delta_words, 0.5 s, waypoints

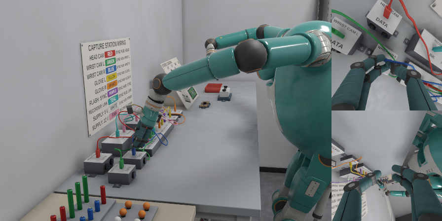R 237 271 1808, -5 67 -74, 93 -25 -29, 23, tips 0 -21 145, 12 19 147, -12 19 147. L -118 395 1148, -44 89 11, -22 -22 95, 0, tips 0 6 145, 12 -12 148, -12 -1 146. Base. Camera 1275, -1 24 97, 100 3 0

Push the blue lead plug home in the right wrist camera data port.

R left 2 up 1 close 1t500501499i500500500m500500500 L left 1 down 1 away 1 tipright 1 open 10t500510501i500496499m500486501 B500500500
